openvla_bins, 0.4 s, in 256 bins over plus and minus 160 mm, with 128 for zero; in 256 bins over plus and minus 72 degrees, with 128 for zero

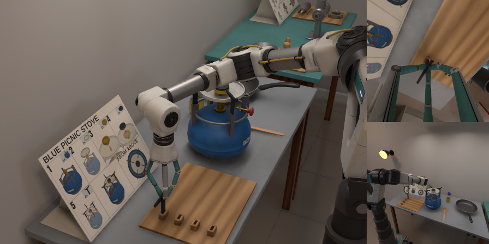R -59 224 1495, -1 85 53, 91 23 -34, 0, tips 0 -9 198, 3 4 199, -4 4 198. Base. Camera 1089, 1 -85 -53

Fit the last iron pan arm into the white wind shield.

128 92 106 128 130 129 48 128 128 128 128 128 128 128 128 128 128 128 128
